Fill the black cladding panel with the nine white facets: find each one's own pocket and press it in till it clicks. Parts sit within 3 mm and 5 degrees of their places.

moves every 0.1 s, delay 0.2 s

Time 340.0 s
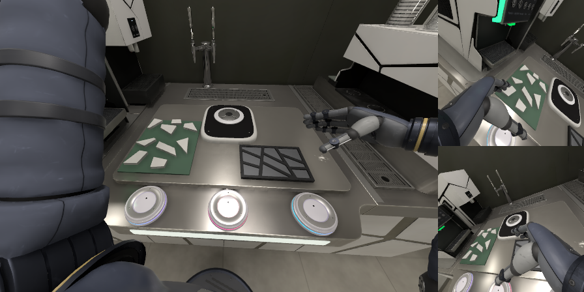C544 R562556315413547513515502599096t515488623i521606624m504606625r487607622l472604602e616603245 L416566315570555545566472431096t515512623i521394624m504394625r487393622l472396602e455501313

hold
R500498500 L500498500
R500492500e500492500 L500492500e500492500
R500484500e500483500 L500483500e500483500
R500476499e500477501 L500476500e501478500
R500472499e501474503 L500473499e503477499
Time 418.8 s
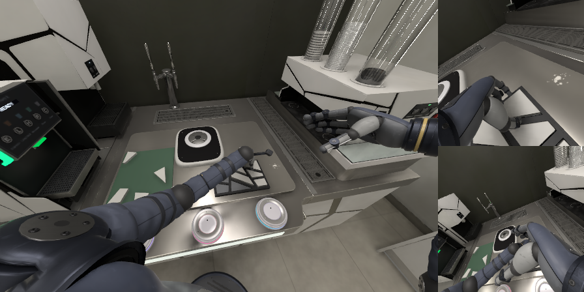C544 R562557315413547513515502599096t515488623i521606624m504606625r487607622l472604602e616603245 L550663378525597499491501400037t515489624i515420626m506455563r490458556l478459551e472619305

L500488499i500512500
L501494497i500512500
Lt501494500i501503500m500500502r500499502
L501502499t501487499i501505498m500500498r500499498l500500499
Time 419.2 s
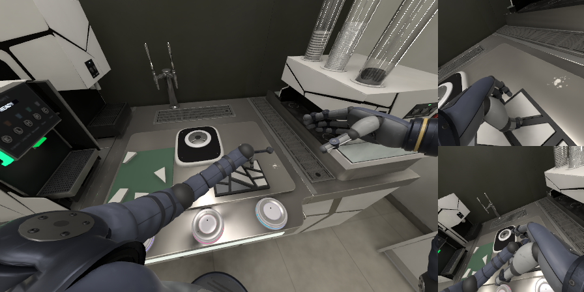C544 R562557315413547513515502599096t515488623i521606624m504606625r487607622l472604602e616603245 L550659378525597499491501400032t514489624i515428626m506456573r490460565l479461558e472619305

L500504500t500494500i500503500m499500500r500499500l500500501
L500505500t500490500m500500501r500500501l500500501
L500505500t500498500i500502500m500500501r500500501l500500501
L500506500i499500500
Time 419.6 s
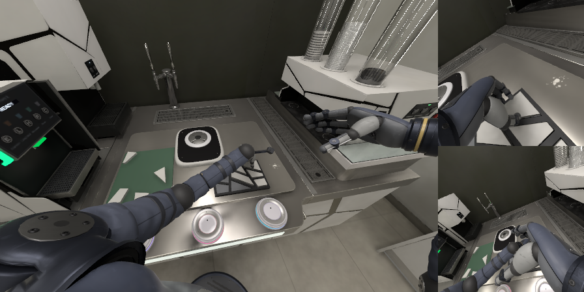C544 R562557315413547513515502599096t515488623i521606624m504606625r487607622l472604602e616603245 L551660378525597499491501400020t515480624i515433625m506456573r490459565l479461559e472619305

Lt500499500i500501500
Lt500494499i500505499m500500499r500500499l500500499
Lt501489498i502511497m500500497r500500497l500500497
Lt501487498i502511497m500500497l501500497
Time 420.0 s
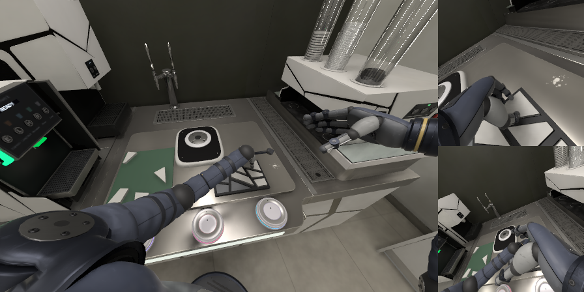C544 R562556315413547513515501599096t515488623i521606624m504606625r487607622l472604602e617603245 L551661378525597499491501400017t515477624i515434625m506456574r490459566l479461560e472619305

L498501501500499500500i501507498m500500497r500500497
L489492501500496500500t499504502i498490503m500500502r500500502l500500502
L478482502500493499500t499512502i498485503m500500502r500500502l500500502
L463479503500490499500t499519502i499478502m500500502e471504502
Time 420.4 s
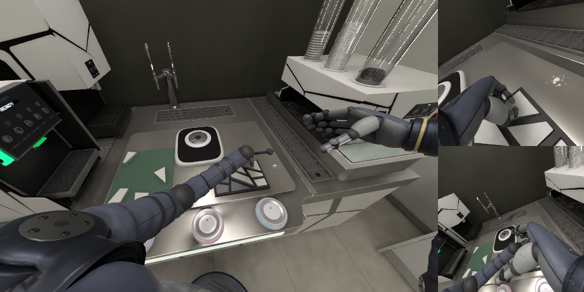C544 R562557315413547513515502599096t515488623i521606624m504606625r487607622l472604602e616603245 L550661378525597499492501400000t516465622i517445622m506456570r490460563l479461557e471619304

L452483503500488499500m500500502r500500501l500500501e463504501
L447487504500488499500i500491500r500500501e462505497
L446490504500488498500e465506494
L445492505500487499500e466506492
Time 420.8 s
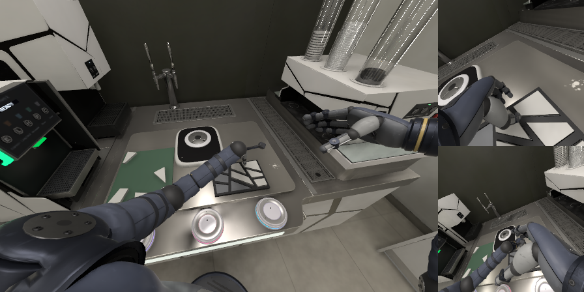C544 R562557315413547513515502599096t515488623i521606624m504606625r487607622l472604602e616603245 L534653379526596503508501400029t515484625i515422625m506457574r490460565l479461559e457622304

L446494504500487499500e468504492
L446494504500487499500
L445495504500488499500
L445496505500488499500
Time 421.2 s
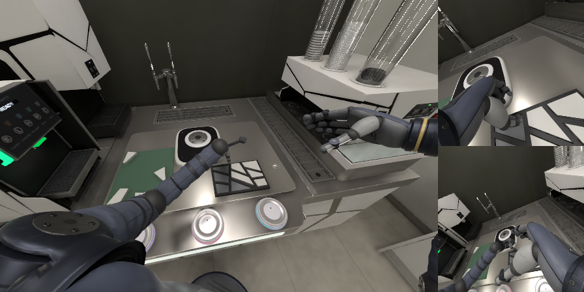C544 R562557315413547513515502599096t515488623i521606624m504606625r487607622l472604602e616603245 L511650382527596509526501404032t515485625i515421625m506456574r490460566l479461559e443624300

L446497505500487499500
L446497504500487499500e471497490
L446498504500488499500
L445498504501488499500
